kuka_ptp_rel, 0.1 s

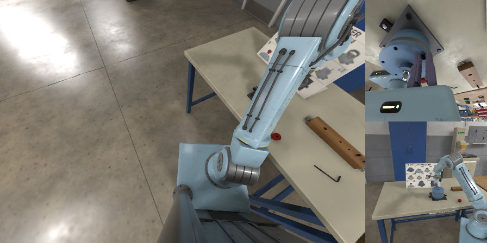R joints 8 34 -43 99 9 67 97, 466 -308 961, 1 0 -100, 6 -100 1, 9. Torso joints 463. Camera 2 188 1429, 43 3 -90, 6 -100 0

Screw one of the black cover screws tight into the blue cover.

PTP_REL {A1 -0.60, A2 0.45, A3 -1.26, A4 -0.01, A5 0.81, A6 0.50, A7 3.51}
GRIP(0.0)
